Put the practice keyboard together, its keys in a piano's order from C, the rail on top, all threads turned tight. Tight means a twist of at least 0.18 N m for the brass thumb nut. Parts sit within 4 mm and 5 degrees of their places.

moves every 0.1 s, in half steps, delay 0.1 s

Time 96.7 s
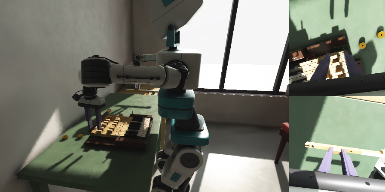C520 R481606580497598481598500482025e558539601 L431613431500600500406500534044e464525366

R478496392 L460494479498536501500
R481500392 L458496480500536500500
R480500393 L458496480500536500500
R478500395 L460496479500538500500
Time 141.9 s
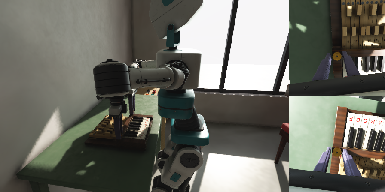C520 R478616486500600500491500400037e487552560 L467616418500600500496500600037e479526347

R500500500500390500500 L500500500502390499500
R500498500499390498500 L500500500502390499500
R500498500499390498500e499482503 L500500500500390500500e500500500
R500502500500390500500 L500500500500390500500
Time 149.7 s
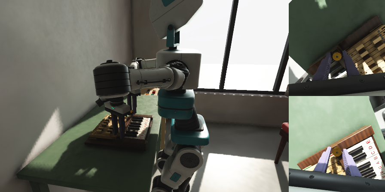C520 R478616486500600501574500433037e486549560 L467616418500600500417500556037e479527347

R500498500500390500500 L500500500500390500500
R500500500500388500500 L500500500500390500500
R500500500500388500500e497484499 L500500500500390500500e501502497
R500500500500390500500 L500500500500388500500
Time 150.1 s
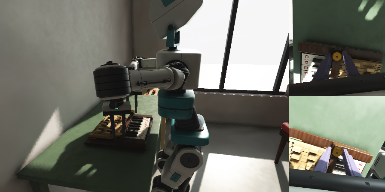C520 R478616486500600500599500510037e486546560 L467617418500600500403500476037e479528347

R500500500500390500500 L500500500500388500500
R500500500500390500500 L502500499500390500500e500500500
R500500500500390500500 L500500500500390500500
R500500500500390500500 L499500503500390500500
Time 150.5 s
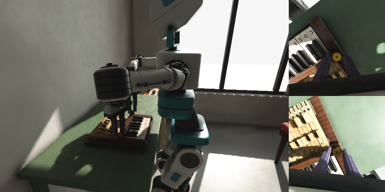C520 R478616486500600500560500580037e485544560 L467617418500600500452500412037e479529347

R500500500500390500500 L500500500500390500500e500504500
R500500500500390500500 L500500500500390500500
R500500500500388500500 L500500500500390500500e500498500
R500500500500388500500 L500500500500388500500
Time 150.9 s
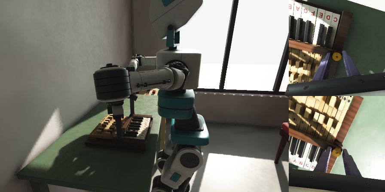C520 R478616486500600500481500598037e485542560 L467616419500600500533500406037e479529347

R500500500502398499500 L500500500500396500500
R500500500502436499500 L502500499500436500500
L500500500500478500500
hold
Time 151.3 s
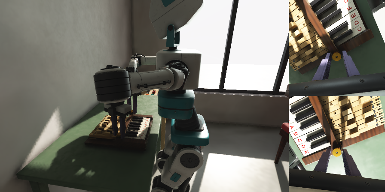C520 R478616486500600500423500563037e485541560 L467617418500600500586500448037e479530347

R500500500500500500481 L500500500500500500482
hold
hold
hold
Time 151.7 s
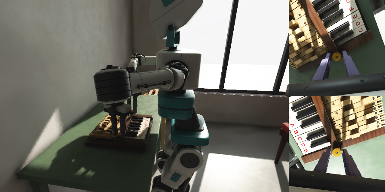C520 R478616486500600500422500562036e485541560 L467617418500600500586500450037e479530347

hold
hold
R500500500500508500491 L500500500500508500500
R500500500500546500500 L500500500500546500490e500494500
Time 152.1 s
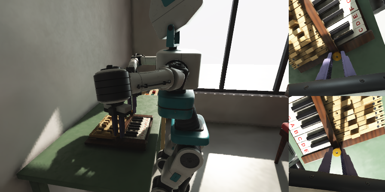C520 R478616486500600500422500563025e485541560 L467617418499600500586501449026e479530347

R500500500500586500500 L500500500500586500500
R500500500500604500500 L500500500500602500500
R500500500500606500500 L500500500500606500500e500494500
R500500500501606502500 L500500500500608500500
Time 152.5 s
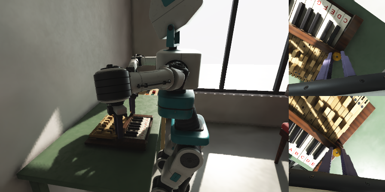C520 R478616486501600500474500596025e485542560 L467617418500600501540501408025e479530347

R500500500501608502500 L500500500500608500500
R500500500500608500500e500502500 L500500500500606500500e498496504
R500500500500608500500 L500500500500606500500
R500500500500608500500 L500500500500608500500
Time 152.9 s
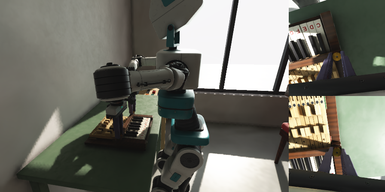C520 R478616486500600500552500586025e485543560 L467617418500600501462501408025e479529347

R500500500500606500500 L500500500500608500500e498496504
R500500500500606500500 L500500500501608502500
R500500500500608500500 L500500500501608502500
R500500500502608499500 L500500500501606502500e501496502
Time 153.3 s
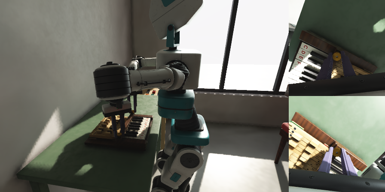C520 R478616486500600500597500522025e486545561 L467617418500600501407500464025e479528347

R500500500502608499500 L500500500498606501500
R500500500500608500500 L500500500498608501500
R500500500500608500500 L500500500501608502500e501496502
R500500500500608500500 L500500500501608502500
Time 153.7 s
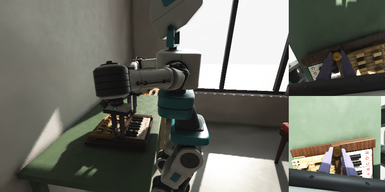C520 R478616486500600500583500445025e486548561 L467617418500600500409500542025e479528347

R500500500500608500500 L500500500500608500500
R498500501500608500500 L500500500500608500500
R498500501500606500500 L500500500500606500500e501494497
R498500501500606500500 L500500500500606500500
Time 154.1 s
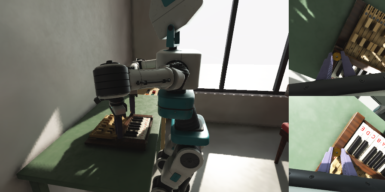C520 R479616486500600500517500402025e486551561 L467617418500600500468500595025e479527348

R498500501502608499500e499506496 L500500500501608502500
R498500501502608499500 L500500500501608502500
R498500501501600502500 L500500500500600500500e500494500
R498500501501564502500 L500500500500562500500
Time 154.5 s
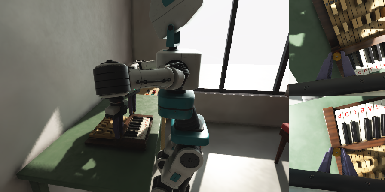C520 R479616486500600500442500419025e487553560 L467617418500600500546500589025e479527348

L500500500500524500500
hold
hold
R500500500500542500500 L500500500500540500500
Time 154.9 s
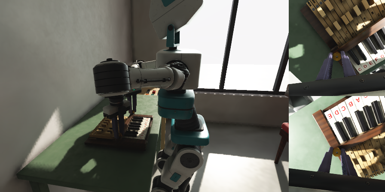C520 R478616486500600500428500430025e487554560 L467617418500600500561500579025e479526348

R500500500500574500500 L500500500500572500500
R500500500500556500500 L500500500500554500500
hold
hold
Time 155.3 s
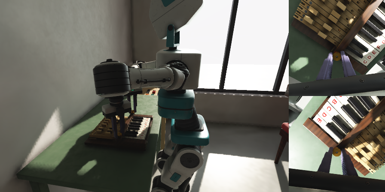C520 R478616486500600500409500459026e487555560 L467617418500600500584500555025e479526348

hold
L500500500500538500500e500492500
L500500500500566500500
L500500500498550501490
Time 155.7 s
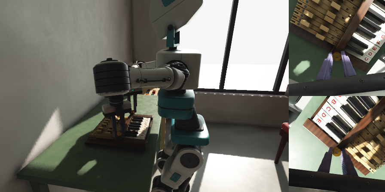C520 R478616486500600500409500459026e487555560 L467617418500600500592500540027e479526348

L500500500500520500490
hold
hold
hold
hold
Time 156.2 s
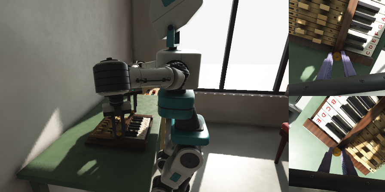C520 R478616486500600500409500459026e487556560 L467617418500600500597500526027e479526348

R500500500500502500518 L500500500500500500517
hold
hold
hold
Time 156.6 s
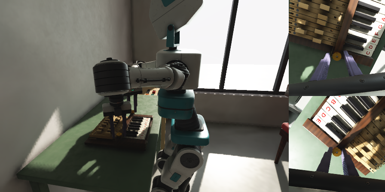C520 R478616486500600500409500460040e487556560 L467617418500600500596500526044e479526348

hold
hold
R500494500 L500496500
R500484500 L502488499
R499466506 L502476499500492500500
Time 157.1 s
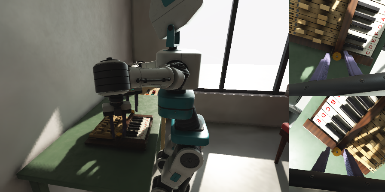C520 R478616486500600500408500460044e487555560 L467616418500600500597500526044e479526348

R501446516 L501466497500478500500
R502442539 L497460492500468500500
R501454567 L494462484500464500500
R502468585 L492468474500462500500
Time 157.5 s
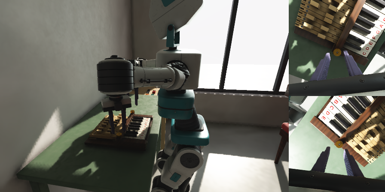C520 R479605492499600500408499460044e488550564 L467609417500600501590500543044e482524346

R503478592 L489474466500462500500
R504484589 L489482462500464500500
R504486582 L488486460500464500500e536506478
R503490565 L487488458499462498500e533508481
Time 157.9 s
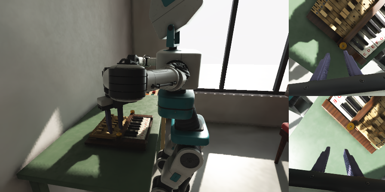C520 R479600511499600499408499460044e501547580 L464603410500600501575500566044e490526340

R501494545 L487490458499462498500
R501498523502500499500 L488494457497464499500
R500498507 L487494458498464501500
L487494458500464500500
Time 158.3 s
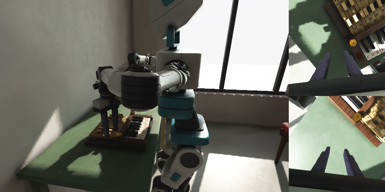C520 R480599519500600500408500460044e510546587 L462601401500600500553500585044e497529335

L487494458500464500500
L487492458498462501500
L487492458498462501500
L488494464500468500500
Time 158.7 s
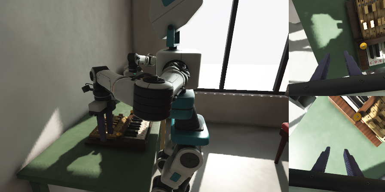C520 R480599519500600500408500460044e510545587 L459600391500600501527500596044e504533332

L492496474500478500500
L496498483499488498500
hold
L500500500
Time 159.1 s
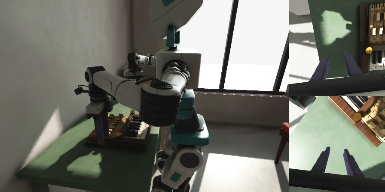C520 R480599519500600500408500460044e509545587 L457599386500600501513499599044e508536331

L500500500498500501500
L500500500
hold
hold
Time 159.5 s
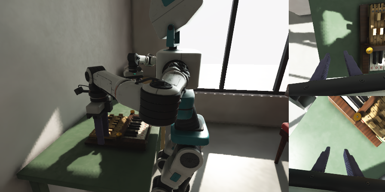C520 R480599519500600500408500460044e509545587 L457599386500600500513500599044e507536331

hold
hold
hold
hold
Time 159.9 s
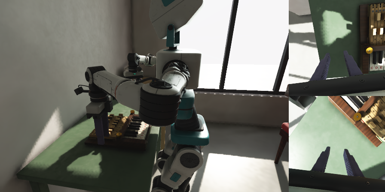C520 R480599519500600500408500460044e509545587 L457599386500600500513500599044e507536331

hold
hold
hold
hold
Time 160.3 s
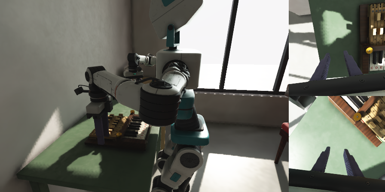C520 R480599519500600500408500460044e509545587 L457599386500600500513500599044e507536331

done
